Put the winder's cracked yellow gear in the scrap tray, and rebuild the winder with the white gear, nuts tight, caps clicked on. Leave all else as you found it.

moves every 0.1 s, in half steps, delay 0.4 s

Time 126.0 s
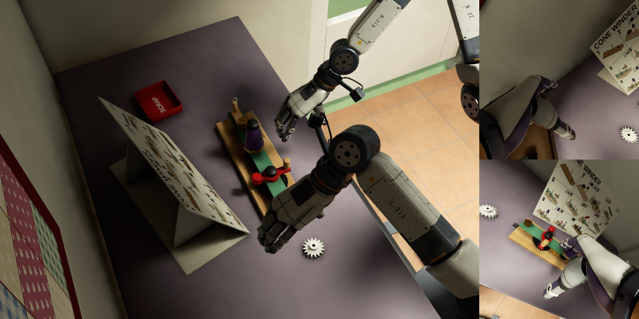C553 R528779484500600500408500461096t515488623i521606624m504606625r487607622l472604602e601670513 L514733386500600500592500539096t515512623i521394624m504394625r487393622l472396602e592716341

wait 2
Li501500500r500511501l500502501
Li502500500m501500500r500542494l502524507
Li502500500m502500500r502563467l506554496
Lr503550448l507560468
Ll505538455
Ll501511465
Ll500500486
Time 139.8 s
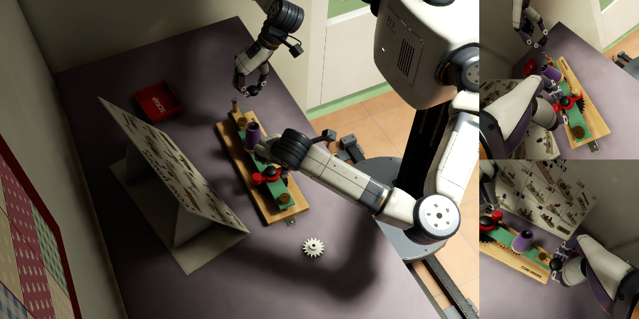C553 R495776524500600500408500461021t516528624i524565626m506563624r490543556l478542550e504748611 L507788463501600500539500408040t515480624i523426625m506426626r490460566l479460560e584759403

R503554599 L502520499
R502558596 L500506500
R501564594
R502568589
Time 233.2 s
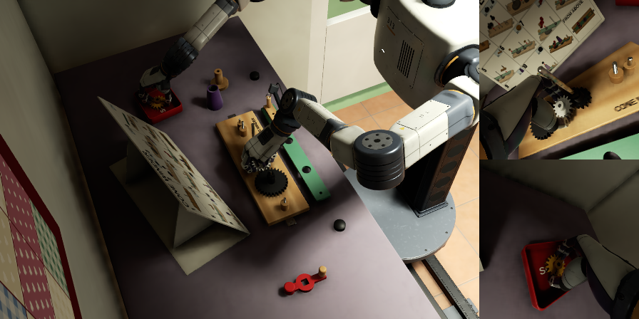C553 R421811544500600500403500525043t516515624i524575625m507572625r490543556l478542551e499747600 L499807479500600500591500542043t515486624i524426625m506429625r490458556l478458551e559730420

Rt500491500i499511500m500514500r500498503l501498503 Lt500511500i499487500m500483500r500500503l501502502
Rt499491500i499511500m500515500r500497504l501497504 Lt500507500i499490500m500485500r500501504l500501503
Rt498496499i499510499m500513499r500498507l500499503 Lt500502500m500491500r500500505l501502506
Rt499501499i500502499m500508499l500499502 Lt500498500m500499500r500501504l500501503
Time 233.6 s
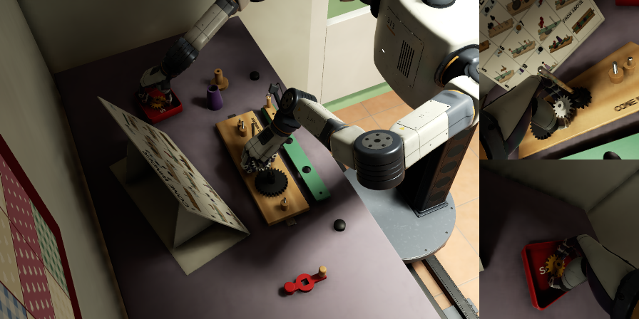C553 R421811544499600500403500525050t517512625i524578626m507575625r490543556l478542551e499747600 L499807479500600500591500542050t515489625i524422626m506426625r490458556l478458551e559730420

Rt499503500i500498500r500499503l500500502 Lr500500504l501502503
R500496500t500504500i500498500m499502500r500500503l501499505 L500496500r500500502l501501503
R500478500t500511501i500495501m500494501r500500501l501500503 L500480500r500500502
R500458500t501517499i500493500m500490500r500501498l500500499 L500460500r500500502
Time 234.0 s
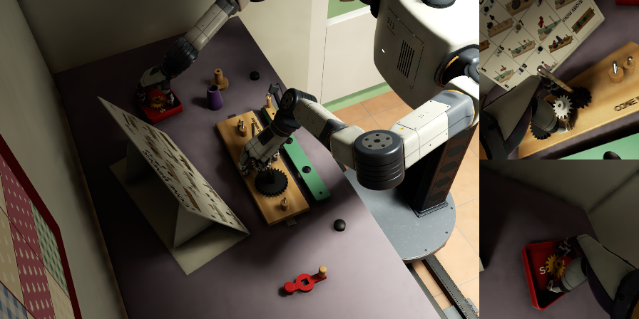C553 R421811544499600500403500525070t515505624i523589625m507590625r490540562l478540555e499747600 L499807479500600500591500542069t515496625i523413626m506412625r490458561l479460556e559730420

R506442498t501517499i500491500m500488500r500500497l500500497 L505444496l500500501e512464492
R519436494500496500500t500492500i500502500m500499501r500500502l500500502 L514440492r500501501e519462486
R547440484500490500500m500503501r500500502l501499503 L537444478500502500500e537460470
R573450473502486499500r500500502l500500502e510470534 L560454463
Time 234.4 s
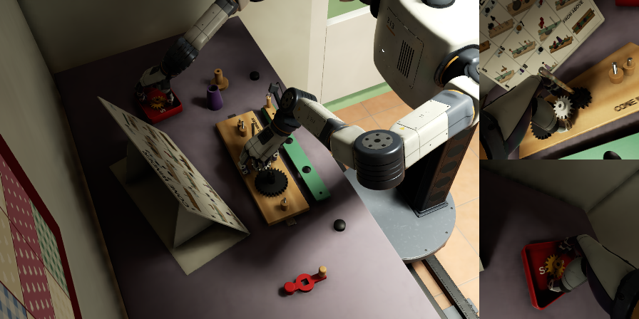C553 R421808544500600500403500525060t515513625i523585626m506589625r490540565l479539558e499746601 L499804479500600500591500542067t515494625i523413626m506413625r490459564l479461559e560728420

R593462468502482499500r500500501l500500501 L579468451500502500500
R602470465499480498500 L588482444500502500500
R605482462499478498500 L591500443
R605486462499478498500 L589510444499502498500e589508442
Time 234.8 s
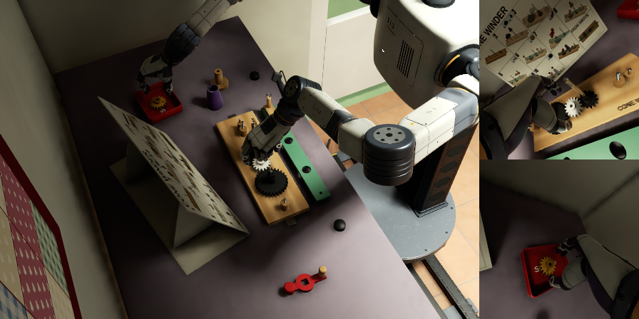C553 R427796542499600500402499521060t515511625i523585626m506585626r490540565l479539559e501740606 L504793475500600500591500541067t515494625i523413626m506413625r490460566l479461559e568720414

R606492464499478498500 L586528447e588516446
R606494464499478498500 L578542453502502499500e580528459
R605498462501478498500 L557554466
R605502462501478498500 L532556480499502498500
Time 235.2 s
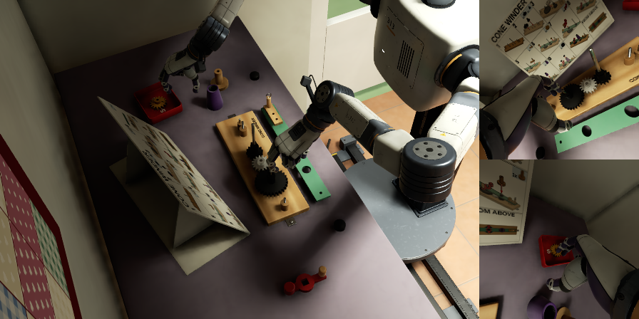C553 R449790534499600500400499506063t515508624i523585626m506586625r490540566l479539560e503738612 L522790464499600500592501540067t515494625i523413626m506413625r490460566l479461559e585720401

R605508462499478498500e492498486 L510536493
R606512464499478498500 L502514499
R604512464499478498500
R606518464499478498500
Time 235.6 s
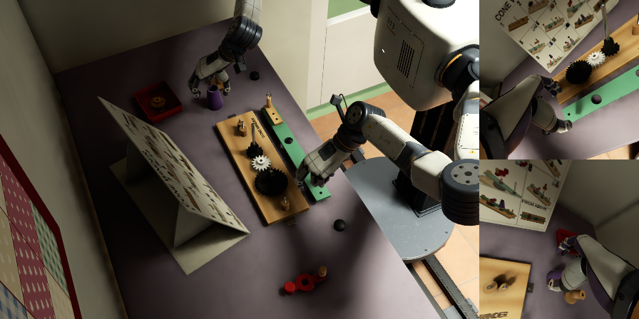C553 R471789527499600500400499490063t515508624i523585626m506586625r490540566l479539560e503738613 L537799456499600501592500539067t515494625i523413626m506413625r490460566l479461559e598726394

R602526463502478499500
R596536465502480499500e481520445
R575546473499486498500e487524452
R551548482499490498500
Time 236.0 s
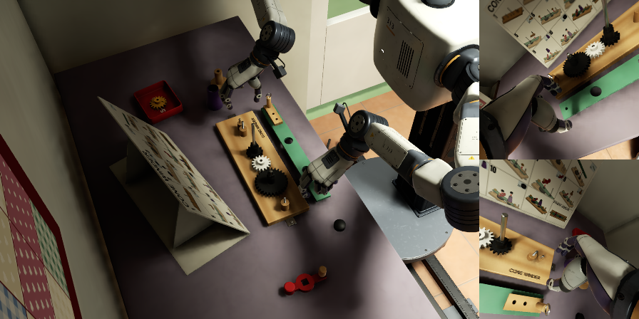C553 R496792519500600499404499473063t515508624i523585626m506586625r490540566l479539560e501739607 L538802455500600500592500539067t515494625i523413626m506413625r490460566l479461559e597727394

R525532492 L500500500
hold
R500502500
R500500500
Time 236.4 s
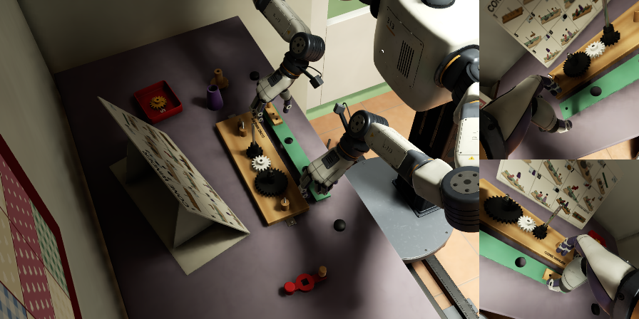C553 R512800513500600500407500462063t515508624i523585626m506586625r490540566l479539560e498744597 L537802455500600500592500539067t515494625i523413626m506413625r490460566l479461559e597727394

R500502500t500505500i500496500m500495500 L500502500t500496500i500504500m500505500
R500510500 L500512500
R501522502t500505500i500496500m500495500 L501522502t500496500i500504500m500505500
R501528502t500504500i500495500m500495500 L501528502t500496500i500504500m500505500
R498528501500498500500t500504500i500495500m500495500 L500528500t500496500i500505500m500505500
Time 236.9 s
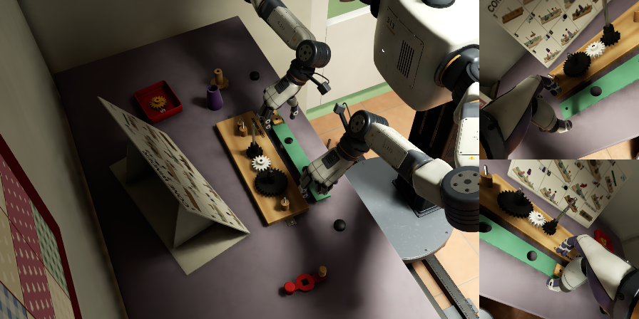C553 R513802513500600500408500462058t515510624i523583626m506583626r490540566l479539560e498746596 L537802455500600500592500539063t515492625i523415626m506415625r490460566l479461559e597727394

R498522501t499504500i500495500m500495500 L500522500t500496500i500505500m500505500
R500516500t499504500i500495500m500495500 L500516500t500496500i500505500m500505500
R502510499t500504500i500495500m500495500 Lt500496500i500505500m500505500
Rt500504500i500494500m500495500 Lt500496500i500505500m500505500
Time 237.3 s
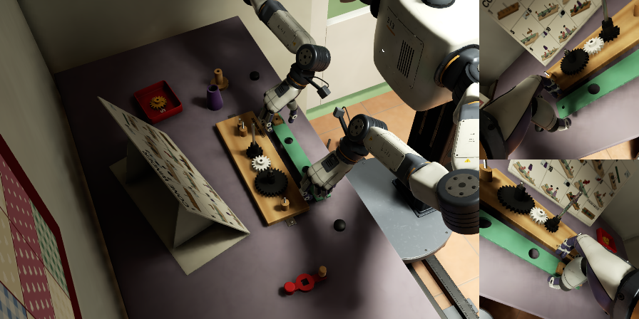C553 R513807513500600500408500461048t516515624i523578626m506578626r490540566l479539560e499749597 L537807455501600500592500539053t515488625i523419626m506421625r490460566l479461559e596731394

R500500500t500501500i500494500m500499500 Lt500496500i500506500m500505500
Rt501507499i500497499m500497499l500500499 Lt500495500i500506500m500505500
Rt501516497i499494498m500493497r500500497l500500497 Lt499500500i500506500m500500499
Rt502523494i499491497m500490496l501500497 Lt500495499i500502499m500503499
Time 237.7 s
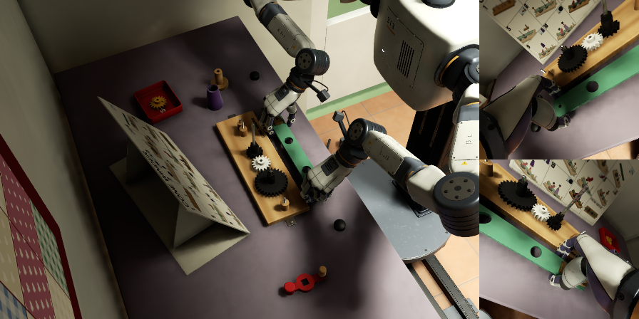C553 R513810513500600500408500461040t515518625i523573626m506573626r490540566l479539560e499750597 L537809455500600500592500539043t515484625i523426626m506427625r490460566l479461559e596732394

Rt502522495r500500497 Lt501486497i500505498m500506498r500500498l500499498
Rt502522495i499489498m499489497r500500497l501501497 Lt501477495i499509497m500510497r500500497l501500497
Lt501477495i499511498m500510497r500500497l501500497
Rr500500497 Lm499512496r500500497l501499497
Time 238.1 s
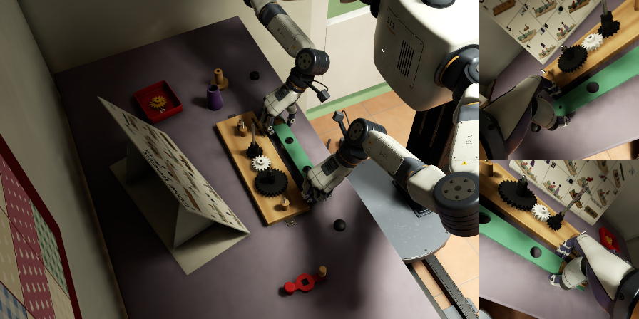C553 R513810513500600500408500461037t515520624i523572625m507572625r490540563l479539557e499750597 L537809455500600500592500539039t515483625i524429626m506429625r490460566l479461559e596732394

R500494500r500500497l500500498 L500496500r500500497l501500497
R500490500 L500490500i499511497r500500497l500500498
R500484500r500501498l500500498 L502484499r500500497l500500498e502486501
R500480500 L502480499e504486501
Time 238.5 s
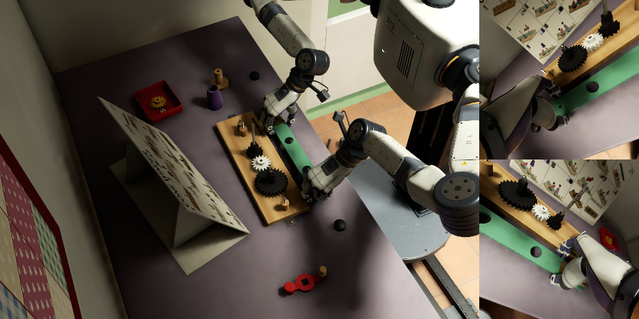C553 R513809513500600500408500461037t515520624i523572625m506572625r490540560l479540554e499750597 L537809455500600500592500539037t515481624i524430626m506430625r490460562l479461555e596732394

R500480500 L500480500e506486498
R500484500r499501499l500501499e498484499 L500486500m500511497r500499498l500499499e504490499
L500492500
hold
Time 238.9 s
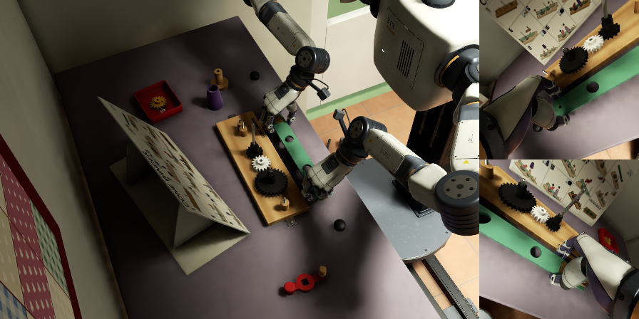C553 R513806513500600500408500461037t515520624i523572625m506572625r491541558l479540552e499749597 L538806455500600500592500539037t515481624i524430625m506430625r490460559l479461553e596730394

R500500500r500501499l500501499 Lt502477495r499499499l500499499
hold
R500494500 L500496500
R500474500 L499474498r500498499l500499499
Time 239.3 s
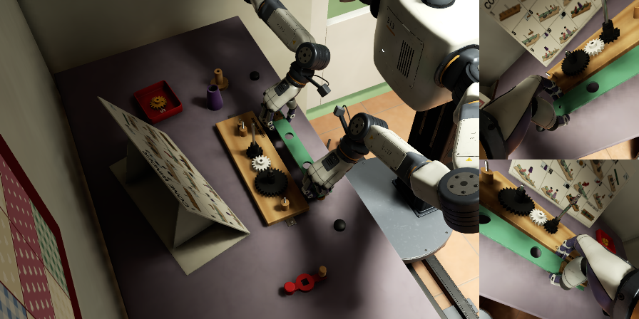C553 R513805513500600500408500461037t515520624i523572625m506572625r490542556l478541551e498747597 L538804455500600500592500539037t516482624i524430625m506430625r490458557l478459552e597729394

R498448499 L498446499
R491422497 L491422497e519454501
R484410495 L484412495e518448505
R472408490 L472408490e518452505
R460412485 L461412483e515456508
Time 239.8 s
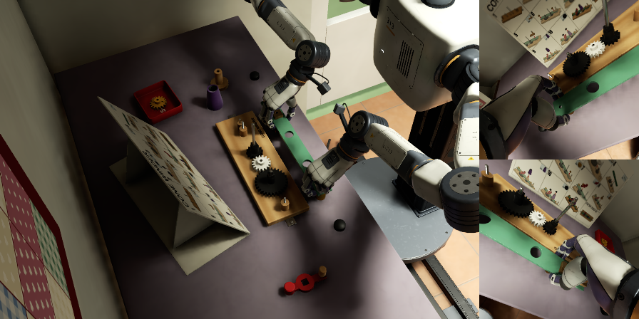C553 R513799512500600500408500461037t515520624i523572625m506572625r490542556l478542551e498744597 L537799455500600500592500539037t516482624i524430625m507430625r490457556l478458551e598726394

R445422477 L447422476
R436438474 L436438474
R428460470 L428460470
R429486472e498492488 L429484472
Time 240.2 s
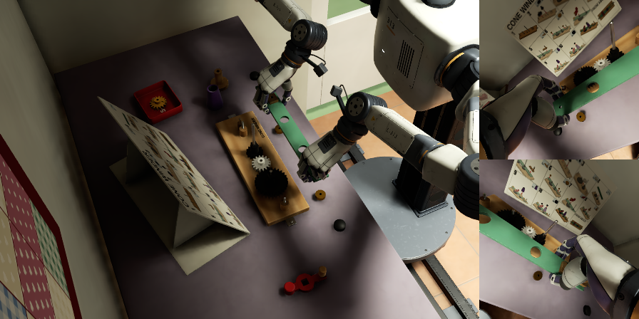C553 R506778510500600500408500461037t515520624i523572625m506572625r490542556l478542551e498733598 L530778452500600500592500539037t516482624i524430625m507430625r490457556l478458550e602716395

R446510479 L447512478
R467530487 L469534487
R488552493 L486554494501498502500e484518501
R498566499 L495566497
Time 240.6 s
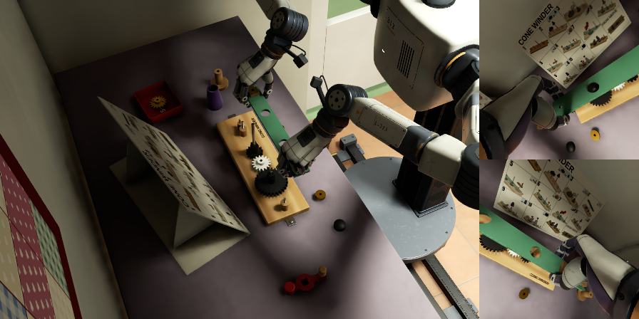C553 R493772504501600500408501461037t515520624i523572625m506572625r490542556l478542551e498729596 L518771447501600500592499539037t516482624i524430625m507430625r490457556l478458550e599713397

R500572500 L500570500
R500566500 L502566501
R500552500 L502552501
R501536502e501514502 L500534500
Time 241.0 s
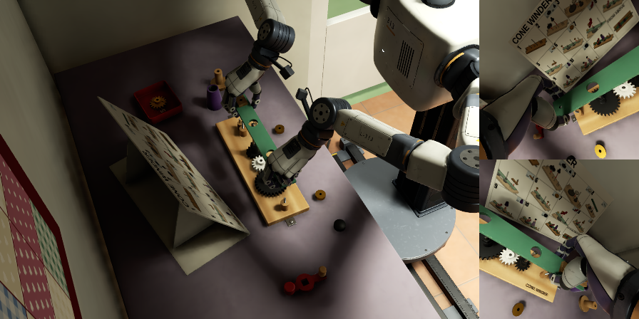C553 R489781503500600500408500461037t515520624i523572625m506572625r490542556l478542551e498734595 L513781445500600500592500539037t515482624i524430625m507430625r490457556l478458550e595716397

R501526502e501510502 L500526500
R501522502e501508496 L500524500
R500516500 L502516499
hold
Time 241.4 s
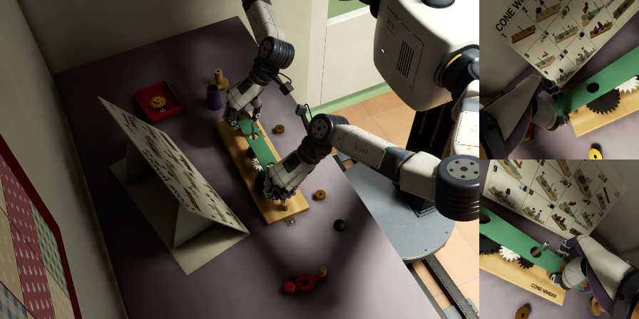C553 R489793503500600500408500461037t515520624i523572625m506572625r490542556l478542551e498740595 L513793445500600500592500539037t516482624i524430625m507430625r490457556l478458550e593722397

hold
hold
L500500500
hold
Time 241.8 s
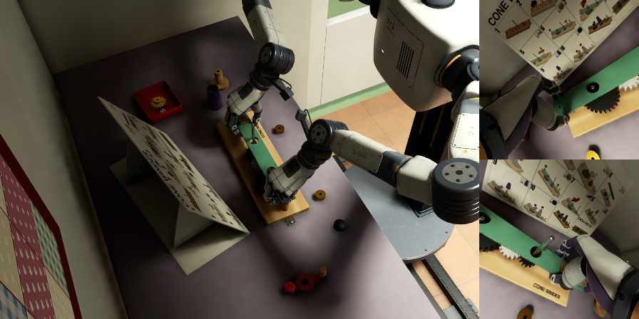C553 R489796503500600500408500461037t515520624i523572625m506572625r490542556l478542551e498741595 L513796445500600500592500539037t516482624i524430625m507430625r490457556l478458550e592724397

R500504500t501522495r500501500 L500506500
R500508500 L500510500
R500512500 L500512500
R500512500 L500510500e496500501
R500508500 L500506500e498496501
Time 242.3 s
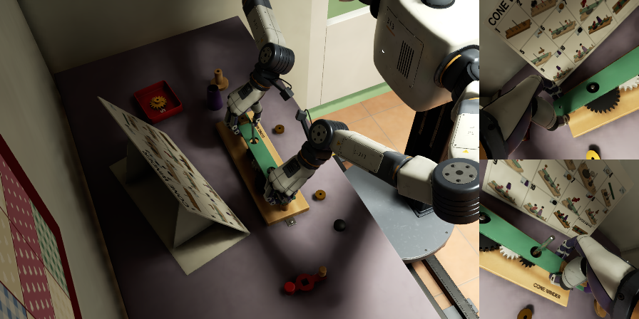C553 R489796503500600500408500461037t515520624i523572625m506572625r490542556l478542551e498742595 L513796445500600500592500539037t516482624i524430625m507430625r490457556l478458550e592724397

hold
hold
L500500500m499512496
hold
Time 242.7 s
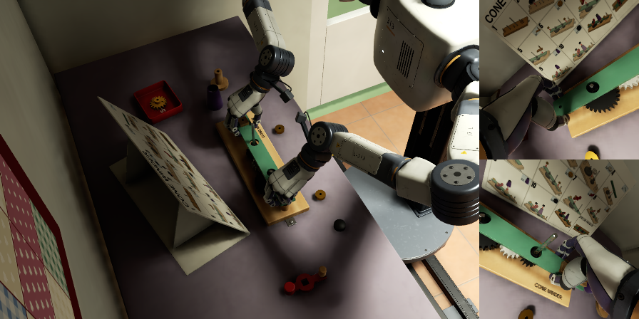C553 R489798503500600500408500461037t515520624i523572625m506572625r490543556l478542551e498743595 L513798445500600500592500539037t516482624i524430625m507430625r490457556l478458550e592725397

hold
R500504500 L500506500
R500510500 L500512500
R500514500 L500514500
R500514500 L500514500
R500514500 L500512500
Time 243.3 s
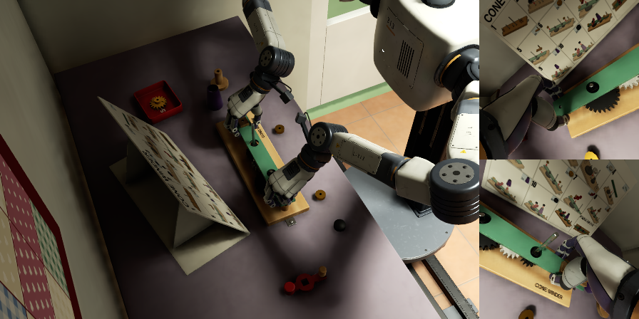C553 R489799503500600500408500461037t515520624i523572625m506572625r490543556l478542551e498743595 L513799445500600500592500539037t516482624i524430625m506430625r490457556l478458550e591725397

R501512502 L500512500
R501508502
hold
R500502500
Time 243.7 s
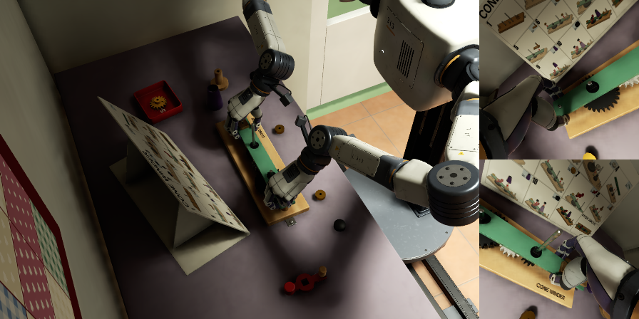C553 R489802503500600500408500461037t515520624i523572625m506572625r490543556l478542551e498745595 L513802445500600500592500539037t516482624i524430625m506430625r490457556l478458550e591727397

hold
Rt501517497i499491498m500492498 Lt502483497i499508499m500509497
Rt500506499i500497499m500497499 Lt501494499i499503499m500503499
Rt500499500i500501500m500501500 Lt500501500i500499500m500499500
Rt500497500i500503500m500503500 Lt500503500i500497500m500497500
Rt500495500i500505500m500505500 Lt500505500i500495500m500495500
R500502500t500492500i500509500m500509500r500498503l500498504 L500502500t500508500i500489500m500489500r500502504l500502504
Rt500495500i500507500m500507500r500499503l500499503 Lt500504500i500492500m500492500r500501503l501503504
Rr500498507l501498505 Lt500501500r500502506l500501504
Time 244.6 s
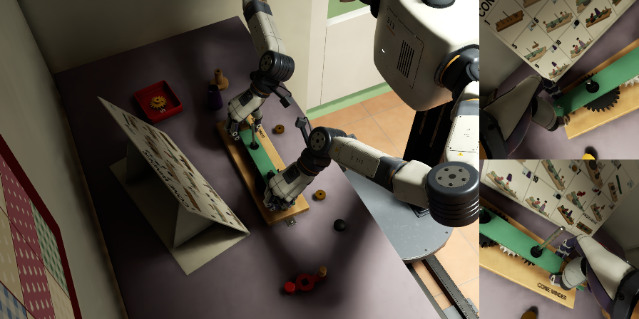C553 R489803503500600500408500461041t515518624i524574625m506574625r490543556l478542551e498745595 L513802445500600500592500539041t516484624i524428625m506428625r490457556l478458550e591727397

Rr500500504 Lt500498500r500501503l500500502
Rr500500504l500500502 Ll500500502
R500496500t500501500m500499500r500500502l500500502 L500496500r500500502
R500478500i500499500r500500502l500499502 L500480500l501500502
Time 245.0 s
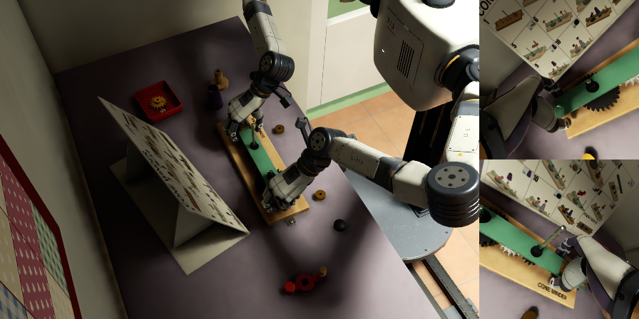C553 R489803503500600500408500461055t514512624i524582625m506582625r490541560l478540554e498745595 L513803445500600500592500539056t515489624i524419625m506419625r490458560l478460554e591727397

R502456499l501499503 L504460501500498500500r500500502
R507430502500492500500r500499501e499460511 L516450505500486500500r500500502l500500502e505470503
R512414505500478500500r500499501e503452522 L533454513500470500500r500500502l500500502
R524414509500456500500r500499501e511454545 L555472523500450500500
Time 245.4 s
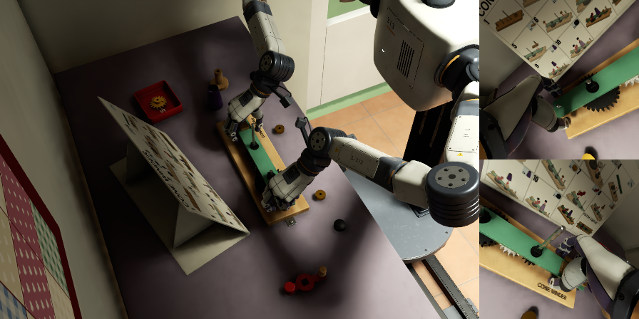C553 R489801503500600500408500461055t515512624i524582625m506581625r490541564l478539558e498744595 L513801445500600500592500539054t515488624i524419625m506419625r490459563l478460557e591727397

R536430516500438500500 L573496532499432498500r500501501
R541456519500426500500 L579522534499424498500r500501501l501501501e435508532
R541480519500422500500 L577540533498426499500e426522537
R543502516499422498500 L562556525498442499500e437534532
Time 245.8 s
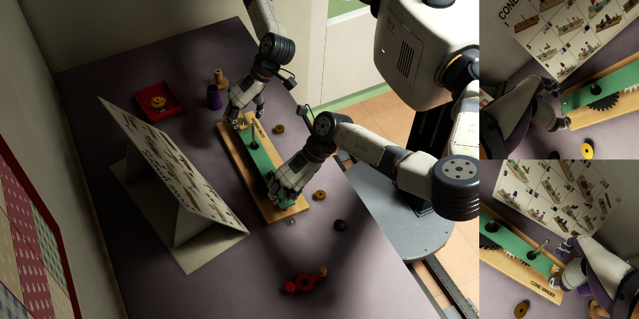C553 R492785503500600500416500446054t515512624i524581625m506581625r490540566l479539560e499736600 L520792448500600501582500557054t515488624i524419625m506419625r490459565l478460559e590722398

R545520516499424498500 L539558517499464498500
R543534516499424498500 L519538509501482498500
R543548518499424498500
R541570517499426498500 L502502499
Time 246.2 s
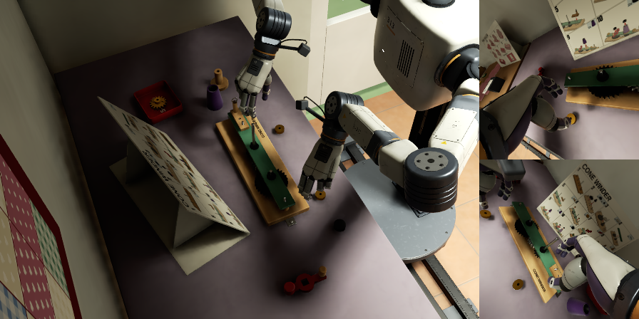C553 R502780508500600500462500408054t515512624i524581625m506581625r490540566l479539560e503734612 L536801454499600500542500591054t515488624i524419625m506419625r490460566l479461560e577726404

R538588516499434498500
R526590511500454500500
R514576504500476500500
R505546503500490500500
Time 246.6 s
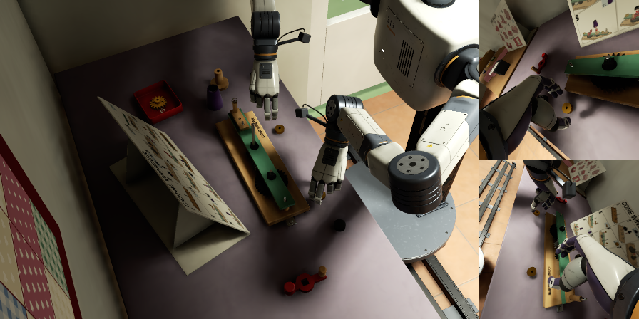C553 R510789511500600500508500400054t515512624i524581625m506581625r490540566l479539560e505740617 L538804455500600500537500593054t515488624i524419625m506419625r490460566l479461560e575729406

hold
hold
hold
hold
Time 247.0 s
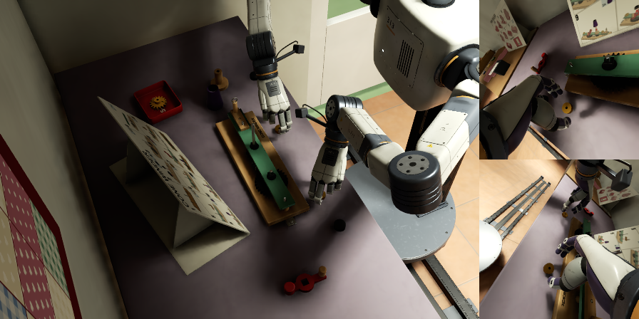C553 R513804512500600500531500405054t515512624i524581625m506581625r490540566l479539560e505747616 L538804455500600500538500593054t515488624i524419625m506419625r490460566l479461560e575729406

hold
R498512501t500505500i500495500m500495500 L500512500t500495500i500505500m500505500
R496524501 L502524499
R496530501t500505500i500495500m500495500 L502530499t499495500i500505500m500505500
R498528501t500504500i500495500m500495500 L499528498t499496500i500505500m500505500
R501522502t500504500i500495500m500495500e499502498 L500522500t500496500i500505500m500505500
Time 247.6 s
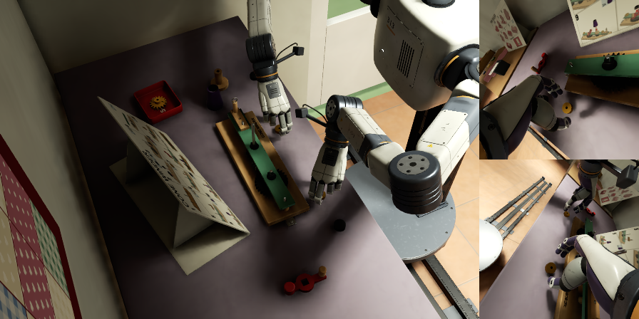C553 R513804513500600500531500405054t515513624i524581625m506581625r490540566l479539560e506748616 L538804455500600500538500593054t515488624i524419625m506419625r490460566l479461560e575730406

R501516502t500504500i500495500m500495500 L500516500t500496500i500505500m500505500
Rt500504500i500495500m500495500 Lt500496500i500505500m500505500
Rt500504500i500495500m500495500 Lt500496500i500505500m500505500
Rt500504500i500495500m500495500 Lt500495500i500505500m500505500
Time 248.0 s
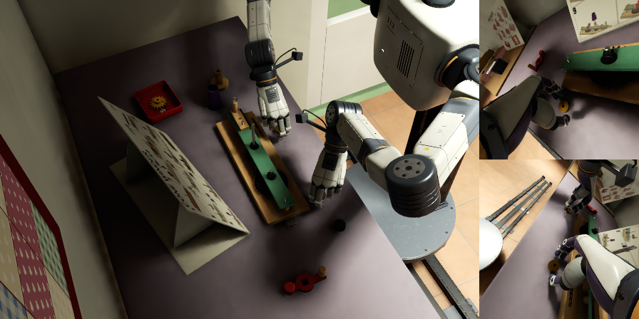C553 R513810513500600500531500405040t515519624i524574625m506574625r490540566l479539560e506750616 L538810455501600500538500593041t515482625i524426625m506426625r490460566l479461560e574734406

Rt500504500i500495500m500495500 Lt500495500i500505500m500505500
Rt500505500i500495500m500495500 Lt500495500i500505500m500505500
Rt500505500i500495500m500495500 Lt500495500i500505500m500505500
Rt500500499i500499500m500495500 Lt500499500i500501500m500501500
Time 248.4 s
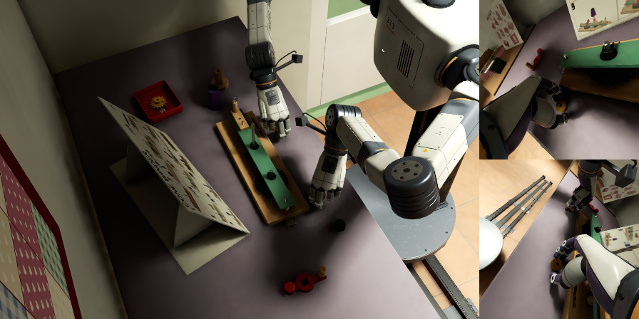C553 R513812513500600500531500405029t515523624i524567625m506567625r490540566l479539560e506750616 L538812455500600500538500593030t515477625i524432625m506432625r490460566l479461560e574734406

Rt500504499i500497499m500498499 Lt501492498i499503499m500503499r500500499l500500499
Rt501512497i499494498m500496498r500500498l500501498 Lt501486496i499506498m500506497r500500497l500500497
Rt502518496i499492498m500495497r500500497l501500497 Lt502481494i499509497m500508496l501500497
R500496500l501500497 L500496500t501483495r500500497
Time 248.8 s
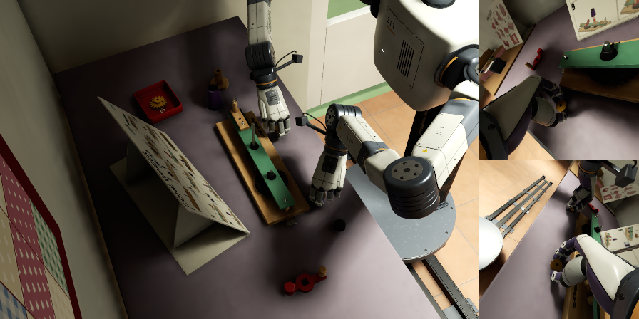C553 R513812513500600500531500405022t515526625i524563626m506562626r490540566l479539560e506750616 L538812455500600500538500593022t515474625i524437626m506437626r490460566l479461560e574734406

R500490500i499491497m500493497r500500497l501500497 L500490500t501482495i498511497m499509497r500500497l501499497
R499484498r500500497 L500484500t501483495r500500497
R500480500i498490497r500500497l500500498 L500480500r500500497l500500498
R500480500t502516495r500500497l500500498 L500480500r500500497l500500498
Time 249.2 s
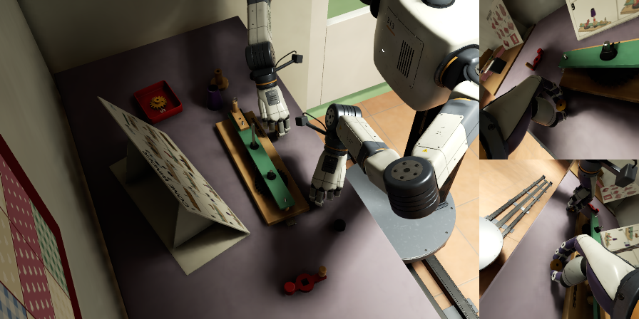C553 R513811513500600500531500405019t515528624i524563626m506562625r490540563l479539557e506750616 L538811455500600500538500593019t515471624i524437626m507437625r490460563l479461557e574734406

R500484500t502517495l500500498 L500484500
R500490500m499492497r499501498l500501498 L500490500
Rt502517495r499501498 Lt502482495r500499498l500499498
Rl500501499
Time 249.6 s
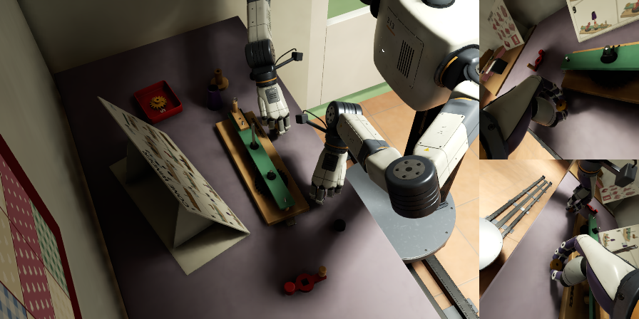C553 R513808513500600500531500405019t515528624i524563626m507561625r491540560l479539554e506748616 L538808455500600500538500593019t515472624i524437626m506438625r490460560l479461554e575732406

hold
R498496499500496500500i498489497r500501499l500501499 L499496498500498500500r499499499l500499499
R491476498500482500500 L490476495500484500500e495482506
R480456496500464500500 L479454492500468500500e486456517
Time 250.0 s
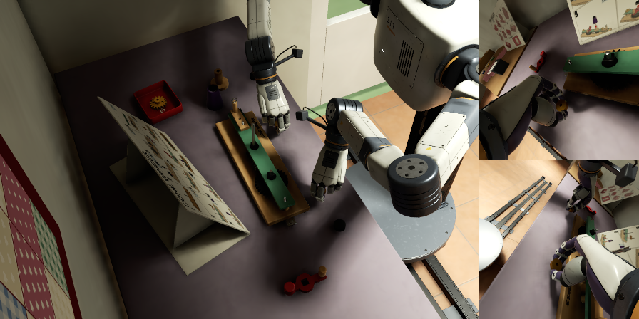C553 R513807513500600500531500405019t515528624i524563626m506561625r490541558l479540552e506748616 L538807455500600500538500593019t515472624i524437626m506438625r491460558l479460552e575732406

R469448493500444500500r500502499l500501499 L464446486500448500500r500498499e476438530
R462450491500428500500 L455448482500430500500e469420543
R458458492500420500500 L449456478500422500500e466426552
R455464491500418500500 L447462478500420500500e468438554
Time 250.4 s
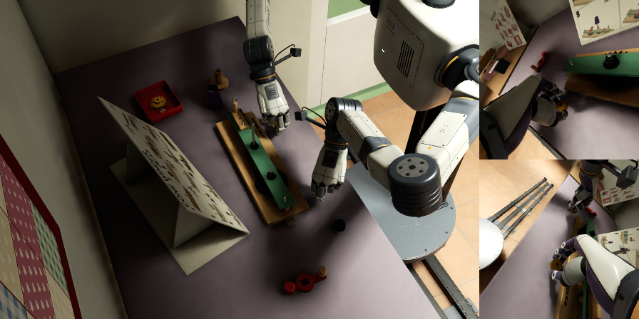C553 R511802513500600500543500410019t515528624i524563626m506561625r490541557l478541551e505747614 L536802454500600500527500596019t515472624i524437626m506438625r490459556l478459551e574728407

R455468491502420499500 L447472478500420500500e470454551
R457472490502420499500 L449478478500422500500e470476545
R458478492500420500500 L454490479499428498500e469478549
R458484492501420502500 L459504483499436498500e467460569
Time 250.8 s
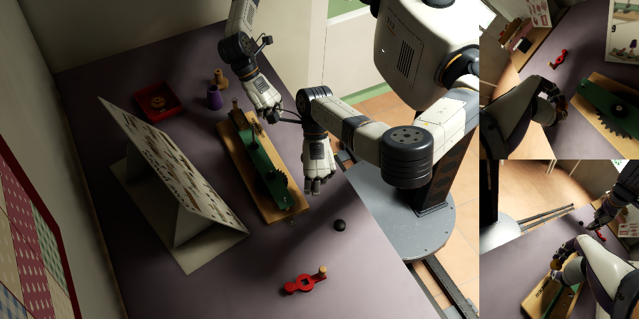C553 R502793511500600499584500445019t515528624i524563626m506561625r490543556l478542550e499745600 L526793450500600500473500596019t515472624i524437626m506438625r490457556l478459551e567713417

R458492492502422501500e497474407 L472516490501458502500e472464561
R462500493502426501500e501458414 L486522496499480502500e484486536
R475516495502450501500e502462443 L499522496e491502513
R487524498503476503500e502476472 L501514498e495504506
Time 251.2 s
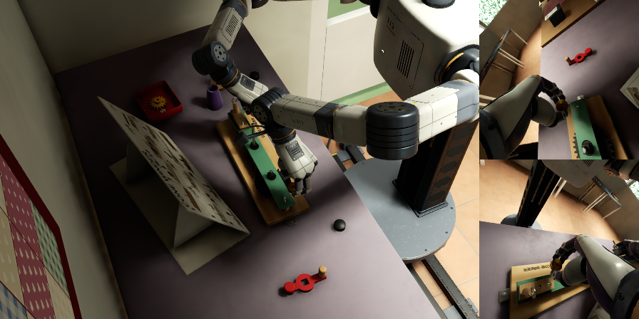C553 R494788509501600499600499493019t515528624i524563626m506561625r490543556l478542550e496742581 L517790446501600500432501573019t515472624i524437626m506438625r490457556l478459551e560706428

R494524500501492502500e501488489 L500508500e498502501
R496516501e501492496 L501508502e498502501
R501510502e499496498 L501510502e497502503
R502508499 L500512500e497504503
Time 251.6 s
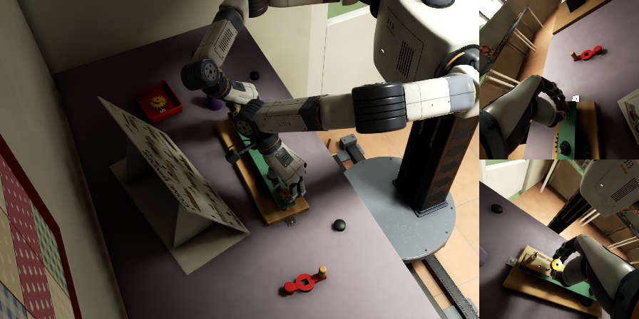C553 R488789508501600500593499536019t515528624i524563626m506561625r490543556l478542550e496736568 L514794444500600500422500563019t515472624i524437626m506438625r490457556l478459551e558705433

R500510500 L500508500e499502502
R500512500
R500510500
hold
